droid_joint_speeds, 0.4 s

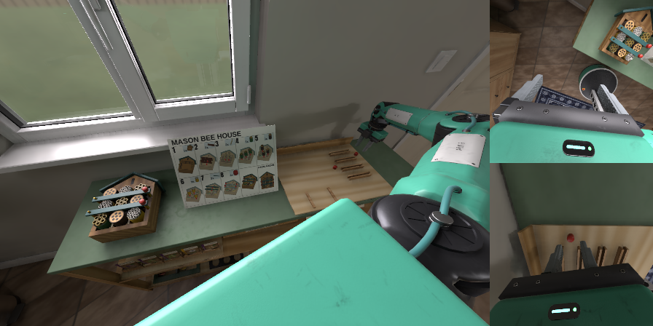R joints 77 83 -105 46 -72 70 -125, 392 -884 72, -1 1 -100, -100 9 1, 34. L joints -12 119 23 97 119 -94 17, 492 504 444, 0 0 -100, 0 -100 0, 110. Torso joints 644. Base. Head -28 48. Camera 123 -39 653, 59 -32 -74, -48 -88 0

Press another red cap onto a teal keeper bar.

[-0.07, -0.06, -0.05, -0.11, 0.12, -0.06, -0.07, 0.69, 0.00, 0.01, 0.00, -0.01, 0.01, -0.01, 0.00, 0.00, -0.005, 0.000, 0.000, 0.000, 0.00, 0.00]
